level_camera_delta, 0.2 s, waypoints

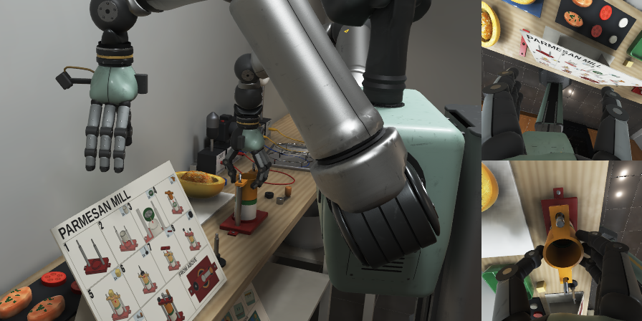R 42 570 1627, 2 100 -1, 93 -2 -36, 54, tips 0 -34 144, 23 30 146, 0 38 147, -23 29 146. L -198 321 1043, 0 100 0, 7 0 100, 126, tips 0 76 145, 23 -74 147, 0 -74 147, -23 -74 147. Base. Camera 697, 1 30 95, 100 -5 0

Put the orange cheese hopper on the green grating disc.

R501503501500500500485t500517496i500493499m500484498r500494499 L500500500 B500500500
